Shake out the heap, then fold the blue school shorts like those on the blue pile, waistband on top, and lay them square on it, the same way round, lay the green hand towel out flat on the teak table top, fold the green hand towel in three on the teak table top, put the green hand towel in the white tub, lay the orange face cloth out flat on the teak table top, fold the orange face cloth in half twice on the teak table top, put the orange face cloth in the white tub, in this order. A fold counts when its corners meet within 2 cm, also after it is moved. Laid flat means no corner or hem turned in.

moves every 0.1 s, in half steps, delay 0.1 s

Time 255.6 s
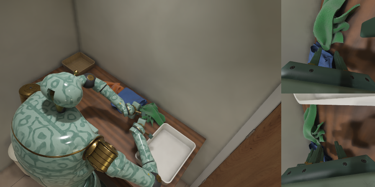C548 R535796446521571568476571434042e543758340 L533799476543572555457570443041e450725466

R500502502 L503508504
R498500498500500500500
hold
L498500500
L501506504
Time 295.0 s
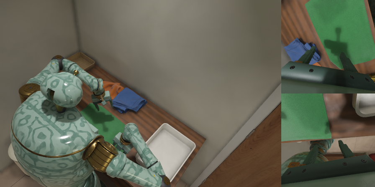C548 R497784387469594491577520440067e551745332 L476773458521598501403521486080e404717496

R498498500500500498500 L532498487510530500500
L532498487512530498500
R498498500498500498500 L530500487510528499500
L528500488510526500500
L528500488510526500500
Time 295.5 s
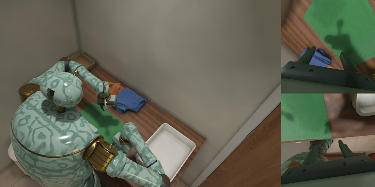C548 R496783387470595489578518439067e552745333 L485773454522598504403521515080e415717493

R498500500500500498500 L528498486510524499500
R498500500500500498503 L526498486508524499500
L526500486508524499500
R498498500 L524500486508522499500
R498498500500500498500 L524498486508520501500
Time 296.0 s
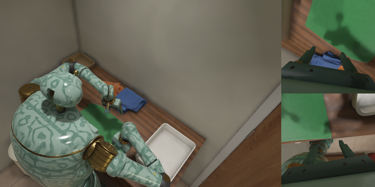C548 R496784387471595489578517439070e552745334 L493774450523597507410519539080e423718490

R498500500 L523498489508520501500
R498500500 L521500489508520499500
L521500489508518499500
R498500500498500498500 L521498489506518499500
L517498489506516499500
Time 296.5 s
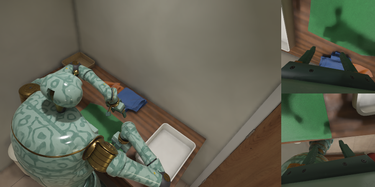C548 R496784388472595489578516439070e552745336 L499773447525596510419515556080e429718487

L509500495504508499500
hold
L500498498500500500500
hold
hold
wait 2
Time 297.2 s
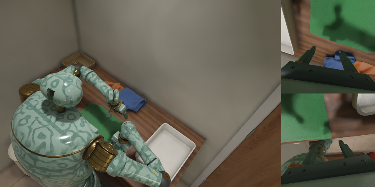C548 R496784388473595488578515439070e552745336 L501773446525596511422514561080e430718486

hold
B497507500
B492518500
B487528500
R492496501 B484535500
B483537500
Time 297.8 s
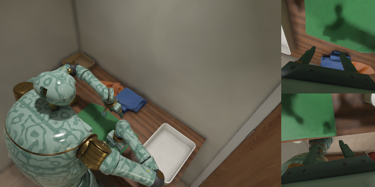C548 R484784390472595488578515439070e540745339 L489773449525596511422514561080e418718489

B485533500
B489524500
B494512500
hold
hold
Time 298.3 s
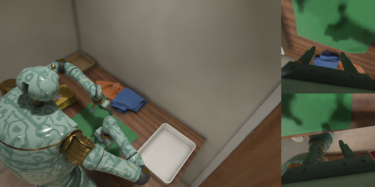C548 R472784393473595488578514439070e529745342 L477773452526596511422514561080e407718491

hold
hold
hold
hold
R484500517500500498500 L484510517498492502494
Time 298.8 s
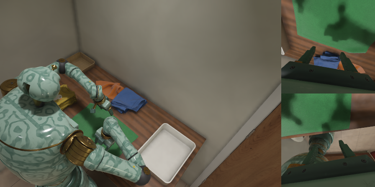C548 R473784393473595488578515439070e529745342 L478773452525596511422514561080e407718491

R465500534502500498497 L467522533497484505487
R453500548501500496500 L453532548497480505500
R448500554501502496497 L446536555497476507491
R442502561501502496500 L442538557495474509500
R439502562501500496500e463518603 L440540560495472509493
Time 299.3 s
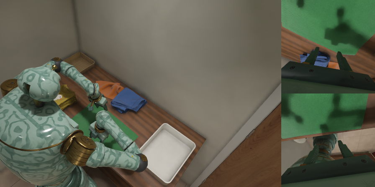C548 R461784406476596488578512439064e525750364 L465782464518598512411511544058e395721497

R440500560501500496500e458514595 L440540562495472507500
R444500557501502496497e458508583 L444538557497474507495
R453500548501502496500e462502568 L453532548497478507500
R461500538e467502551 L461526538497482507500
R479500521 L477514522499490504500
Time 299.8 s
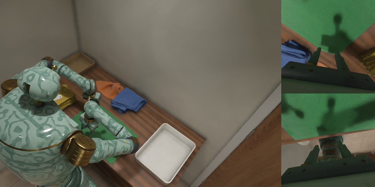C548 R447785420480597488578508438061e514752386 L452792479509599511403506523046e380725500

R493500507502500500500 L493504507
hold
hold
hold
hold
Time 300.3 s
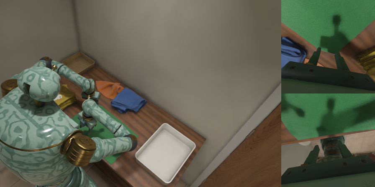C548 R446785421480597489578509438061e513752387 L451792480508599511402506521046e380725500

L500510500
L498524502498500500500
L497534505496500503500
L497538507496500503500
L497540507494500503500
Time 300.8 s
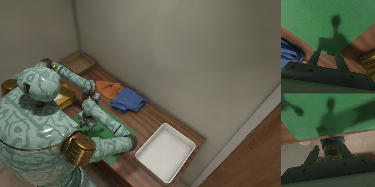C548 R446785421480597489578509438061e513752387 L450799481507599509402505521046e380729499

L497538505
L497534505496500503500
L497528505
L498516502
hold
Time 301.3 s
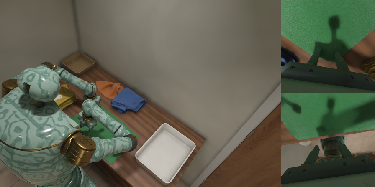C548 R446785421480597489578509438061e513752387 L450808482505600506402503521046e379733497

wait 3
L500500500
L500502500
L500504500
hold
L500502498500500500490
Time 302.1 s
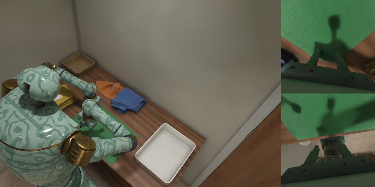C548 R446785421480597489578509438061e513752387 L450808482505600506402504521046e380733497

L500502498
L498504500
L500504500
L500504500500500500490
L500504498500500500490
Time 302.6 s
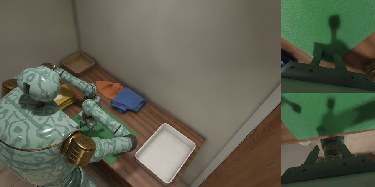C548 R446785421480597489578509438061e513752387 L450809482505600506402503521026e380734497

L500502498500500500503
hold
L498504500498500500490
L498504500500500500490
L500502498
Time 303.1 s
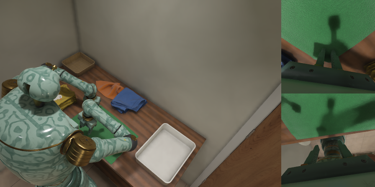C548 R446785421480597489578509438061e513752387 L450809482505600506402503521020e380734497

L500502498500500500500
L500502498498500500490
L500504498500500500490
hold
L500502498500500500503
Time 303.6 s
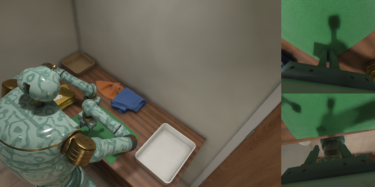C548 R446785421480597489578509438061e513752387 L450809482505600506402503521010e380734497

L500502500498500500495
L498504500498500500494
hold
L500502498500500500495
hold
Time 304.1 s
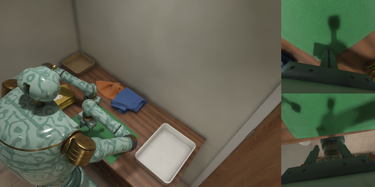C548 R446785421480597489578509438061e513752387 L450809482504600505402503521000e380734497

hold
L498504498
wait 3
L498492500
L498480500
L500468500
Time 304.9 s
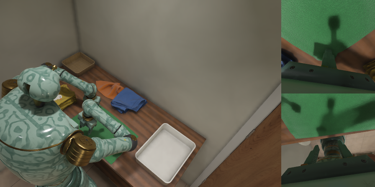C548 R446785421480597489578509438061e513752387 L450808482504600505402503521000e379733498

L500462500
L500458502
L498460502
L498466500
L500472500
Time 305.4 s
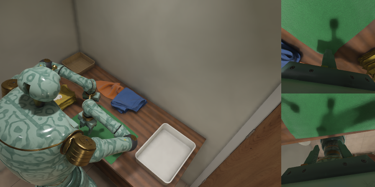C548 R446785421480597489578509438061e513752387 L449797483505600505402503521000e379727500

L500484500
L500494500
hold
hold
L498500500500506500510
L494500501500510500513
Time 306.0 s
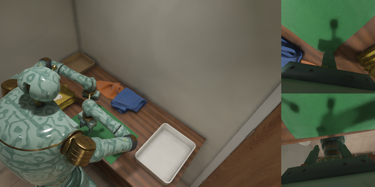C548 R446785421480597489578509438061e513752387 L449795483504600505403503523000e379726500

L492500501500514500500
L490500501500516500508
L490504501498518500500
L490506501498520500510
L490506501500520500500
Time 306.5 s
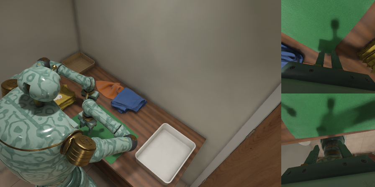C548 R446785421480597489578509438061e513752387 L447796483505600503407503538031e376727500

L490508500500522498510
L490510500498522498500
L492512499498522500508
L492512501498520500500
L492514499498520500503
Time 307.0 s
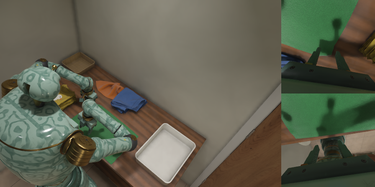C548 R446785421480597489578509438061e513752387 L445799484506600501417504556049e372729500

L494520499500514500500
L496526499500508500500
L496532499
L496534501
L498522500
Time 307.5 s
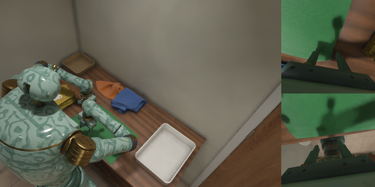C548 R446785421480597489578509438061e513752387 L443807484506600500421505562052e371733498

hold
L500500498
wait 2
L500500500
L500504500
L500506498
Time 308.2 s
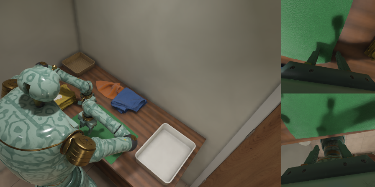C548 R446785421480597489578509438061e513752387 L443808484506600500421505562052e371734498

L500506498
L500504500
L500504500500500500494
L502504498
L504504497500500500494
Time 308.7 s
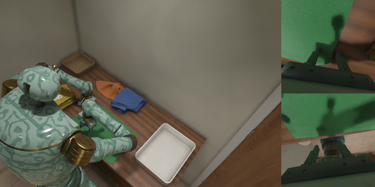C548 R446785421480597489578509438061e513752387 L443810483506600500421505562046e372735498

L505506495
L505504495502500500492
L505504495
L505504495500500500496
L505504495
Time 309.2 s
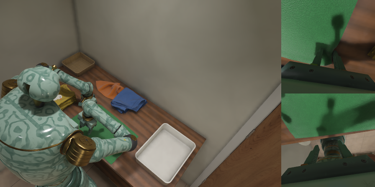C548 R446785421480597489578509438061e513752387 L445810482506600500421505562028e373735497

L503504495500500500494
L505504495
L503504495500500502495
L505504495
L505506495500500500494
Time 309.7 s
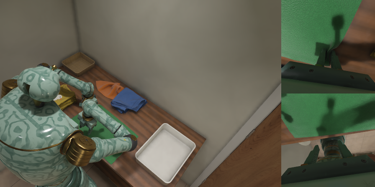C548 R446785421480597489578509438061e513752387 L446810481506600500421505561017e375735497

L505504495
L503504495502500500494
L505504493502500500494
L505506493
L503506495
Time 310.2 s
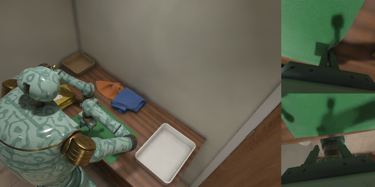C548 R446785421480597489578509438061e513752387 L447810480507600500421505561006e376736497

L500504498
L500504498
hold
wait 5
L498490500498502502500
L496476501
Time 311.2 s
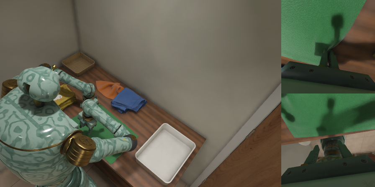C548 R446785421480597489578509438061e513752387 L448809480506600500422505562005e376735497

L498462502
L498454502
L498452500498500500500
L498454500498500500490
L500458498
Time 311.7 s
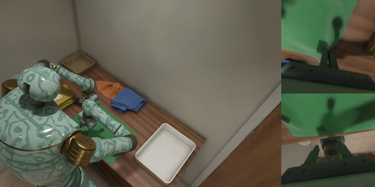C548 R446785421480597489578509438061e513752387 L447797481506600499422506562004e375729500

L500466500
L500482500
L498494500
hold
hold
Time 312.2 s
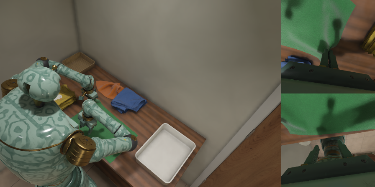C548 R446785421480597489578509438061e513752387 L447793481506600499422505562004e375726500

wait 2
L495504505
L491510509502500500500
L490514512
L489516510
L497520505
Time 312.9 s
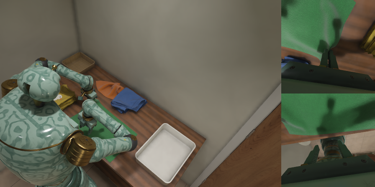C548 R446785421480597489578509438061e513752387 L445796483506600499422505562004e372728500

L502524498
L507526491
L510528488
L510528488
L505526493
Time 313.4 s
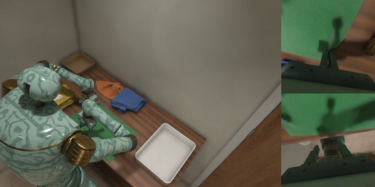C548 R446785421480597489578509438061e513752387 L447803481506600499422505562004e375732498

L500522500
L495518505
L491514509
L490512512
hold
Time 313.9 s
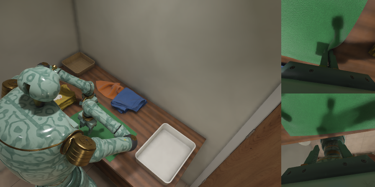C548 R446785421480597489578509438061e513752387 L446808483506600500422505562004e374734498

hold
L498502500
hold
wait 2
L496502503500498500510
L491502505502498500522
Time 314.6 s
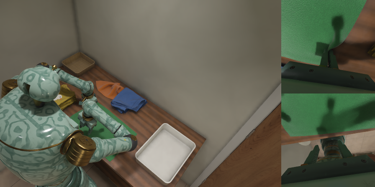C548 R446785421480597489578509438061e513752387 L445809483506600499422505562004e373735498

L489500508
L489498508500500500514
L489498508
L487500508500500500514
L487498508
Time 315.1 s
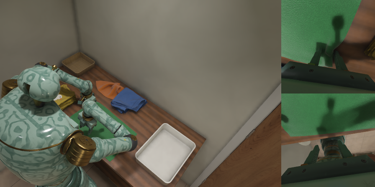C548 R446785421480597489578509438061e513752387 L442809485506600500421505561053e369734498

L489492510
L495480509
L501472506
L502480502
L502492500
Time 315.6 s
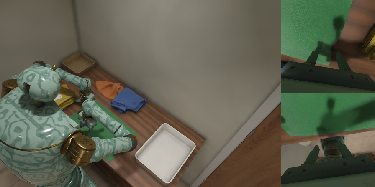C548 R446785421480597489578509438061e513752387 L441805488506600500421505561054e368732499

L500498500
hold
R498500500 L500498500500500500504
R484500513500500498500 L502490502
R468504527499500496503 L505480503500500500503
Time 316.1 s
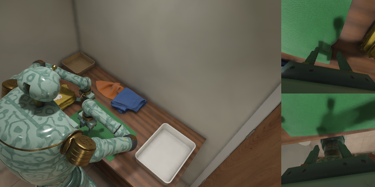C548 R445785422481598489578508438061e512752389 L441804488506600500421505561058e368731499

R455506537497500496500 L507472505
R448506542497500496503e447500552 L507468505500500500504
R442506547499500494500e438500556 L509464505
R441506549499500494503e433498553 L509464505502502498503
R441506549499500496500 L509464505
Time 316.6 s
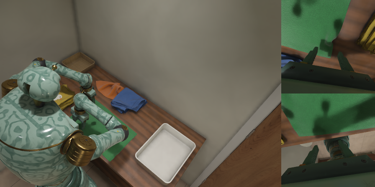C548 R431787434486598487579503438069e498751404 L443795489507600500421505562068e369727501

R444506547499500496500 L509468507
R451506540501500496500 L509472505
R462504532501500496500 L507476503
R478502517
hold
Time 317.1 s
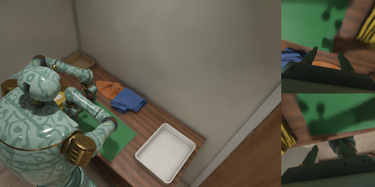C548 R420788444490598486579499438069e484749412 L445788491507600501422505562068e370723502

hold
hold
hold
R492506517502500500488 L501506510500500502489
R486514539502500498470 L505514521500500502470
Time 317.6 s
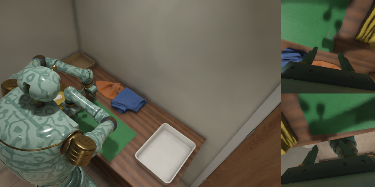C548 R419789446489599487579500439057e483749412 L445789492507600501422505562057e371723501

R483520549504500497500e453510507 L506522527502500502500
R481526549506500497479e450514503 L506528529503498504480
R484534541505500495500e453514499 L506534525503500506500
R489540532505500495490 L505540518503500504489
R492544517 L501544510502500502500
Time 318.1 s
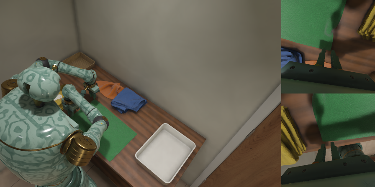C548 R415797458493599490579499438006e470752413 L447798498503600502421501562005e374728500

R497544507504500499494 L501544504502500502495
R500542502 L500542500
R500538500 L502536500
R500522498 L500522500
hold
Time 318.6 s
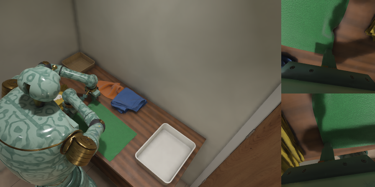C548 R414807459493599491579500438000e468756410 L447808499502600503421500562000e376733498

R500500500
hold
hold
hold
R500500498 L500500500
L500502500
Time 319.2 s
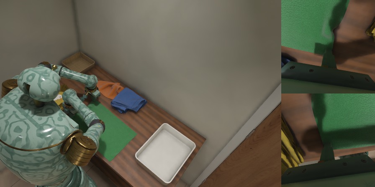C548 R414808459493599491579500438000e468756410 L447808499502600503421500562000e376733498

R500502498 L500502498
L500502498
R500504500 L500502498
L500504500
R500502498 L502504502
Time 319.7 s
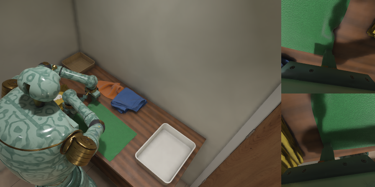C548 R414808459493599491579500438000e467756410 L447809499502600503421500562000e376734498

L503502506
L503502508
L503502508
L505502507
L505502507
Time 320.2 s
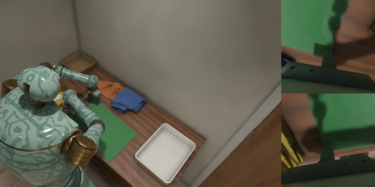C548 R414808458493599492579500438000e467756410 L448810501502600503421500562000e377734497

L505500507
L503502506
hold
hold
hold
R500488500500502500510 L500486500500500500510
